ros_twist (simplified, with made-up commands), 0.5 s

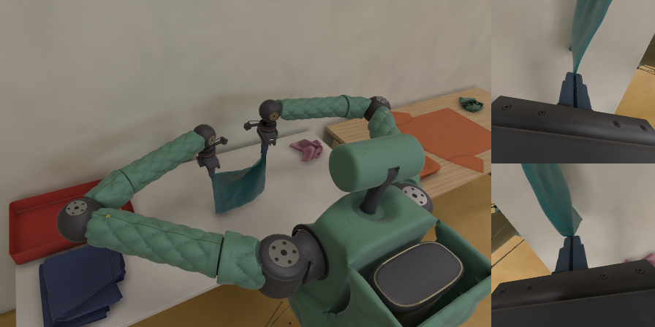R 641 -64 1127, 0 -1 -100, 98 -20 0, 3. L 642 181 1081, 0 -17 -99, -100 -1 0, 2. Base. Camera -257 600 1990, 64 -41 -65, -48 -88 9

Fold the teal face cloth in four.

right_twist: {linear: {x: -0.021, y: -0.003, z: -0.029}, angular: {x: 0.00, y: 0.00, z: 0.36}}
right_gripper: {position: 0.004}
left_twist: {linear: {x: -0.028, y: 0.014, z: 0.054}, angular: {x: 0.29, y: 0.00, z: 0.00}}
left_gripper: {position: 0.000}
cmd_vel: {linear: {x: 0.000, y: 0.000}, angular: {z: 0.000}}
